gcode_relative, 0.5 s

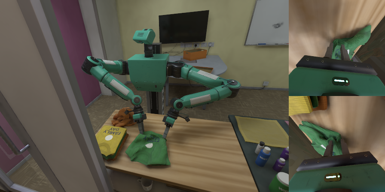R 563 69 833, 47 28 -84, -87 -1 -49, 26. L 568 219 838, 48 -27 -83, 87 0 50, 26. Base. Camera 1183 315 1458, -83 -28 -48, -28 96 -7

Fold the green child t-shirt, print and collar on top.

T1 G91 G1 X-20.3 Y-11.7 Z40.8 A-2.4 B2.4 C4.3 S30.0
T2 G91 G1 X-20.9 Y11.5 Z38.8 A2.4 B2.3 C-4.7 S29.6
